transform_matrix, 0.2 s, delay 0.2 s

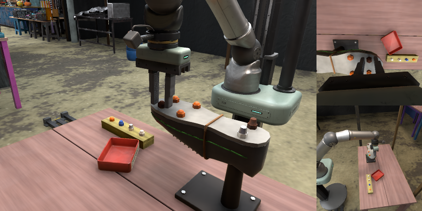R 648 48 219, 0 0 -100, 9 -100 0, 27. Base. Camera 1050 372 430, -71 -59 -40, -64 77 2
matrix: 0.996 0.086 0.001 0.648 0.086 -0.996 0.003 0.048 0.001 -0.003 -1.000 0.219; gripper: 0.027
base: 0.000 0.000 0.000

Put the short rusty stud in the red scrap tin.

matrix: 0.999 0.053 0.002 0.648 0.053 -0.999 0.003 0.048 0.002 -0.003 -1.000 0.220
